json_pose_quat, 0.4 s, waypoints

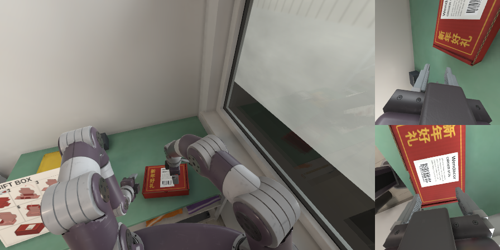R 418 69 129, 4 1 -100, 99 9 4, 88. L 373 274 140, 76 7 -65, -65 -5 -76, 39. Base. Camera 24 3 870, 72 0 -69, 1 -100 0
{"right": {"position": [0.418, 0.069, 0.129], "rotation": [0.011, 0.673, 0.739, 0.017], "gripper": 0.088}, "left": {"position": [0.373, 0.274, 0.140], "rotation": [0.312, -0.670, 0.613, -0.281], "gripper": 0.039}, "base": [0.000, 0.000, 0.000]}

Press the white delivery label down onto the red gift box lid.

{"right": {"position": [0.399, -0.030, 0.150], "rotation": [0.009, 0.673, 0.739, 0.012]}, "left": {"rotation": [0.312, -0.670, 0.613, -0.280]}}
